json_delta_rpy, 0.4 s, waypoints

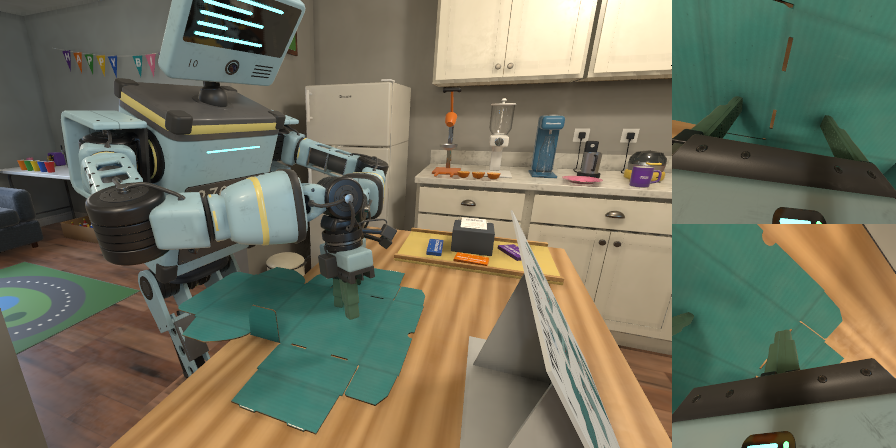R 577 -134 935, 15 -2 -99, 86 -49 15, 0. L 463 40 865, -1 0 -100, 18 -98 0, 110. Base. Camera 860 -606 1274, -53 79 -30, 83 55 -1

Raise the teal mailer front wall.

{"right": {"position": {"x": 71.6, "y": 43.9, "z": -30.1}, "rotation": {"roll": -4.7, "pitch": -4.8, "yaw": 30.8}}, "left": {"position": {"x": -0.8, "y": -0.5, "z": -13.0}, "rotation": {"roll": -0.4, "pitch": 0.1, "yaw": 0.0}}}
